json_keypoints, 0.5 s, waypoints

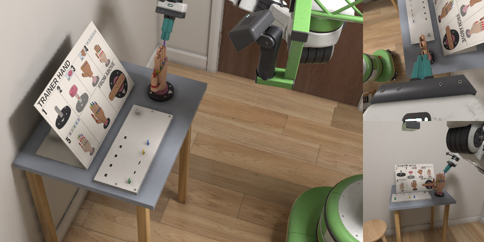R 795 -219 241, 8 60 -79, 99 -13 0, 1. Base. Camera 461 1322 1641, 11 -64 -76, -98 -20 3
{"arm": {"points": [785.5, -291.2, 336.3, 784.9, -217.4, 241.0, 805.9, -220.3, 241.1]}, "base": [0.0, 0.0, 0.000]}

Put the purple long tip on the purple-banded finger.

{"arm": {"points": [787.5, -290.6, 320.5, 787.3, -216.9, 225.2, 807.5, -219.6, 225.2]}}
